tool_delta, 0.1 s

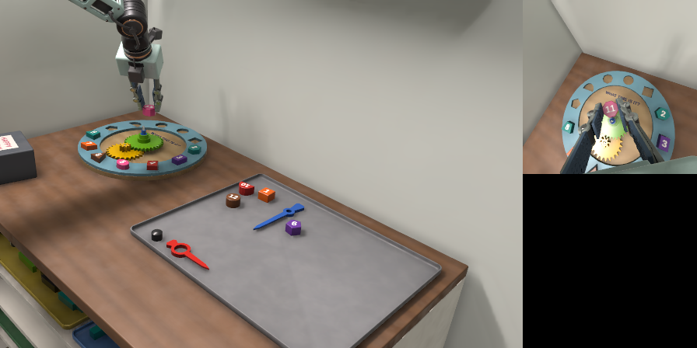R -251 509 1326, 3 87 49, 100 1 -8, 30. Base. Camera 639, 4 46 89, 100 -8 0

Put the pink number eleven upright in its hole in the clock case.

R537502533485500527471 B500500500
